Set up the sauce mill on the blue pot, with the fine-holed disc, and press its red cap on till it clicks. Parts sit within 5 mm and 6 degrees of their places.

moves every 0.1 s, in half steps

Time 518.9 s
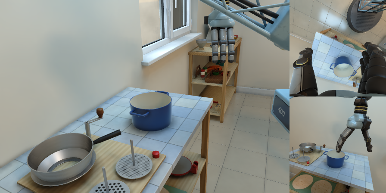C523 R577557488500600500490500401152t500408676i530590678m500590678r470590678e511475394

hold
R493502495499496502500t500503500i500497500m500497500r500497500
R481504489500488503500t500507500i500493500m500493500r500493500
R459510478498476506500t500510500i500490500m500490500r500490500
R437516468497466510500t500510499i500490499m500490499r500490499
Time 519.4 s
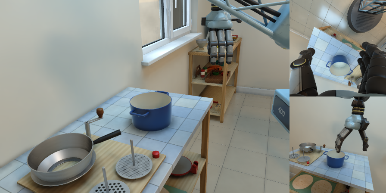C523 R572558485497600499501499400141t500416677i530581679m500581679r470581679e511473391

R417522458497454515500t500509499i500490499m500490499r500490499e507470446
R406524453496446517500t500507500i500490500m500490500r500490500e510468441
R399524448496442517500t500507500i500490500m500490500r500490500e513466443
R397526449497442518500t500507500i500489500m500489500r500489500e517466448
R397526449496442519500t500507500i500489500m500489500r500489500e517468458
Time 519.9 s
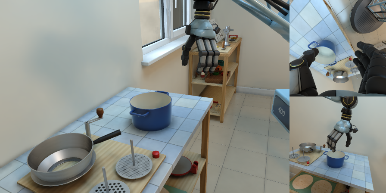C523 R547565472485599492547500412113t500428676i530564678m500564678r470564678e514466377

R397528449494442518500t500508499i500489500m500489500r500489500e517474466
R397526449494442518500t500508499i500489500m500489500r500489500e517476473
R396526450496442519500t500509500i500489500m500489500r500489500e513480478
R396524450496442519500t500509500i500489500m500489500r500489500e509484484
R396526450496442519500t500510500i500489500m500489500r500489500e505492489
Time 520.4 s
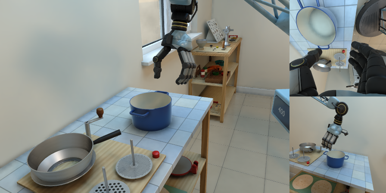C523 R521571459478595479584507447085t500439676i530548678m500548678r470548678e517461369

R397528449499444522500t500511500i500488500m500488500r500488500e506492487
R397528449505446528500t500510500i500495500m500495500r500495500e510488485
R399526448507448532500t500510500i500495500m500495500r500495500e510486485
R398526450508450533500t500511500i500496500m500496500r500496500e507492490
R398526450508450533500t500512500e502498494
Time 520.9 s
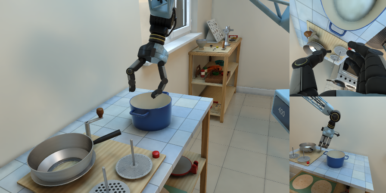C523 R497578447470591471595528487063t500452676i530538678m500538678r470538678e519459366

R397526449508450533500t500503500e497502498
R398526450508450533500t500509498i500494499m500494499r500494499e492508501
R397528451508450533500t500502500i500499500m500499500r500499500e487516505
R397528451508450533500t500503500i500499500m500499500r500499500e483524507
R397528451508450533500i500503500m500503500r500503500e479528509
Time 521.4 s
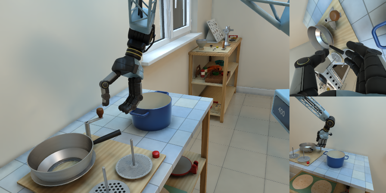C523 R468585432460583460577554534050t500461676i530534678m500534678r470534678e516462366

R402526455508452533500i500502500m500502500r500502500e477530511
R411524459506458529500e477532511
R432518469505468523500e481528509
R453512479504478515500
R477506491503488510500
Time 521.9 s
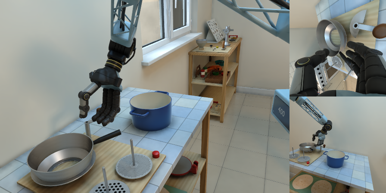C523 R450590423458577452551564558051t500461676i530536678m500536678r470536678e511469368

hold
R499500502
hold
hold
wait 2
R497508498t500502500i500498500m500498500r500498500
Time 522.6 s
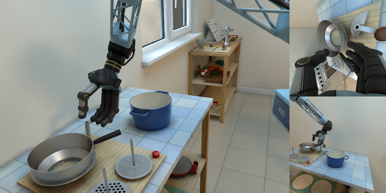C523 R449590423458577452550564558051t500461676i530536678m500536678r470536678e511470368

R495518494t500505500i500495500m500495500r500495500
R489532487
R486542485t500505500i500496500m500496500r500496500
R484552481498502499500t500505500i500496500m500496500r500496500e479534495
R484556481t500505500i500496500m500496500r500496500e477538494
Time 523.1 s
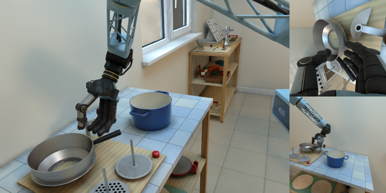C523 R446600420458577451551564557038t500468676i530530678m500530678r470530678e508475368

R484552481t500504500i500496500m500496500r500496500e479536495
R488546486t500504500i500496500m500496500r500496500e484530498
R491534491t500504500i500496500m500496500r500496500e488522499
R496524492t500504500i500496500m500496500r500496500
R498510496t500504500i500496500m500496500r500496500
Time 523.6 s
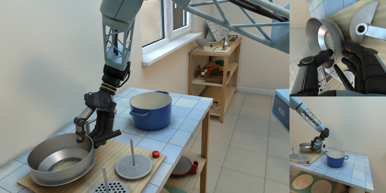C523 R443609417458577451551564557027t500474676i530524678m500524678r470524678e504482367

Rt500504500i500496500m500496500r500496500
Rt500504500i500496500m500496500r500496500
Rt500504500i500496500m500496500r500496500
Rt500504500i500496500m500496500r500496500
Rt500504500i500496500m500496500r500496500
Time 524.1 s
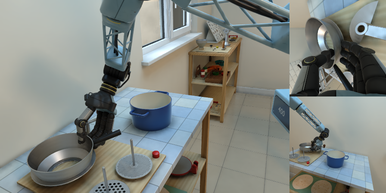C523 R443609417458577452551564557015t500479676i530518678m500518678r470518678e504482367

Rt500504500i500496500m500496500r500496500
Rt500504500i500496500m500496500r500496500
Rt500504500i500496500m500496500r500496500
Rt500504500i500496500m500496500r500496500
Rt500504500i500496500m500496500r500496500
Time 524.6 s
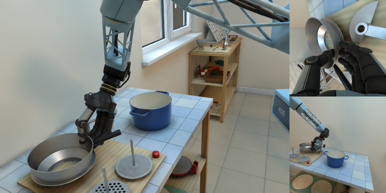C523 R443609417458577452551564557005t500484676i530513678m500513678r470513678e504482367

Rt500499500i500496500m500496500r500496500
Ri500496500m500501500r500496500
Rt500504499i500499500m500498500r500499500
Rt500513495i500496498m500495498r500496498
Rt500519492i500493496m500490496r500493496
R500500500t500519491i500492496m500488495r500492496
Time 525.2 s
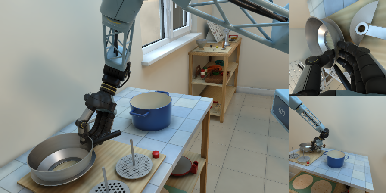C523 R443609417458577452551564557001t500488675i530506676m500511678r470507677e504482367

Rt500519491m500487494
Rt500518491
R500494500
R500484500
R500470500
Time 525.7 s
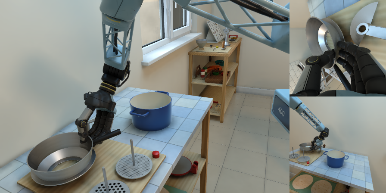C523 R443608417458577452551564557000t500488675i530507676m500512678r470508677e504481367

R500456500
R502452501e515474493
R502462501498500503500
R502476501
hold
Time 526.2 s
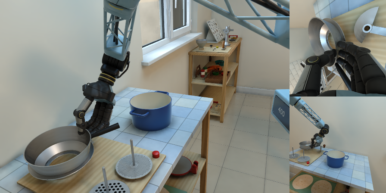C523 R443599417457577452551564557000t500488675i530507676m500511677r470508677e507475365

hold
hold
hold
R505488506
R512478514
